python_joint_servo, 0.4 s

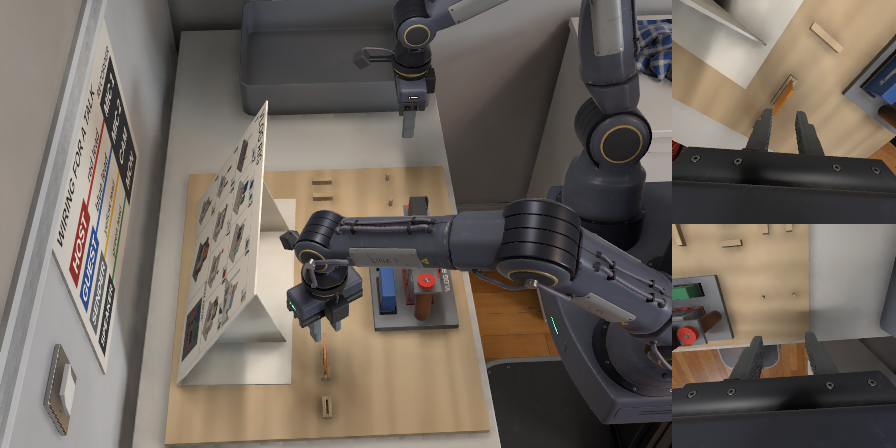R joints 4 12 -6 105 -21 61 1, 406 -315 198, -1 0 -100, 0 -100 0, 50. L joints -14 52 1 70 -23 65 -34, 575 89 126, 0 0 -100, -87 -50 0, 27. Torso joints 514. Base. Camera 596 826 1263, -3 -64 -77, -100 5 0
right.servo_j([0.068, 0.213, -0.097, 1.836, -0.372, 1.069, 0.015])
right.gripper.move(0.050)
left.servo_j([-0.246, 0.907, 0.018, 1.226, -0.393, 1.134, -0.599])
left.gripper.move(0.027)
torso.move(0.514)
base.move(0.000, 0.000, 0.000)

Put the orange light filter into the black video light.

left.servo_j([-0.200, 0.939, 0.078, 1.235, -0.456, 1.107, -0.871])
